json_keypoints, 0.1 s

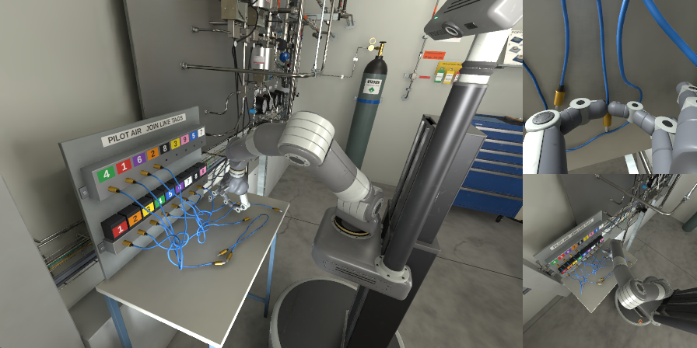R 538 25 764, 14 -6 -99, 98 -15 14, 0, tips 0 -15 158, 30 105 171, 0 7 160, -30 104 173. Camera 97 750 1353, 36 -82 -45, -90 -43 6
{"arm": {"points": [521.9, 31.3, 883.0, 528.4, 26.2, 762.9, 548.0, 23.1, 765.7], "thumb": [0.0, -15.0, 157.6], "index": [30.3, 105.4, 171.4], "middle": [0.0, 7.4, 159.9], "ring": [-30.3, 103.8, 172.9]}}

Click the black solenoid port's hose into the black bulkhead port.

{"arm": {"points": [514.3, 19.3, 900.9, 521.9, 16.2, 780.7, 541.5, 13.6, 783.7], "thumb": [0.0, -11.3, 155.5], "index": [30.3, 100.4, 174.4], "middle": [0.0, 2.3, 157.1], "ring": [-30.3, 108.7, 169.4]}}
